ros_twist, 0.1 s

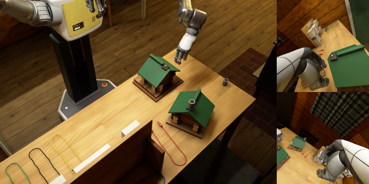R 467 -117 582, 0 0 -100, 100 1 0, 27, tips 15 29 134, 25 72 135, 7 72 135, -11 44 71. L 631 269 201, -2 -4 -100, -36 93 -3, 31, tips 15 -27 134, 26 -75 136, 7 -75 135, -11 -43 71. Base. Camera 1281 -606 1194, -48 42 -77, 66 75 0

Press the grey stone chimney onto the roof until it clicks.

right_twist: {linear: {x: 0.000, y: 0.000, z: 0.000}, angular: {x: 0.00, y: 0.00, z: 0.00}}
right_gripper: {position: 0.027}
right_thumb: {thumb_x: 0.000, thumb_y: 0.000, thumb_z: 0.000}
right_index: {index_x: 0.000, index_y: 0.000, index_z: 0.000}
right_middle: {middle_x: 0.000, middle_y: 0.000, middle_z: 0.000}
right_ring: {ring_x: 0.000, ring_y: 0.000, ring_z: 0.000}
left_twist: {linear: {x: 0.136, y: 0.145, z: -0.034}, angular: {x: 0.04, y: -0.02, z: 0.68}}
left_gripper: {position: 0.034}
left_thumb: {thumb_x: -0.002, thumb_y: 0.011, thumb_z: 0.000}
left_index: {index_x: 0.000, index_y: -0.010, index_z: 0.000}
left_middle: {middle_x: 0.000, middle_y: 0.000, middle_z: 0.000}
left_ring: {ring_x: 0.000, ring_y: 0.000, ring_z: 0.000}
cmd_vel: {linear: {x: 0.000, y: 0.000}, angular: {z: 0.00}}
